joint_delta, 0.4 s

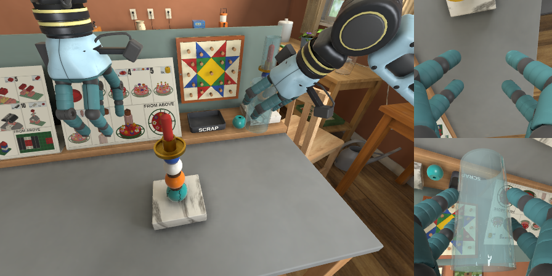R joints 94 63 -57 114 89 -90 -61, 499 -218 296, 55 24 -80, -39 92 0, 46, tips 19 -31 131, 19 31 131, -19 31 131, -19 -31 131. L joints 129 25 -97 78 -57 107 -134, 458 104 321, 0 1 -100, -98 17 1, 44, tips 19 30 131, 19 -30 131, -19 -30 131, -19 30 131. Torso joints 572. Base. Head -11 38. Camera 139 -18 505, 77 -16 -62, -20 -98 0

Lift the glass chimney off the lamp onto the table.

R378685469541477652418485t500508499i500486497m500485497r500514497 L472290511287493497422501t500500500i500500500m500500500r500500500 T499
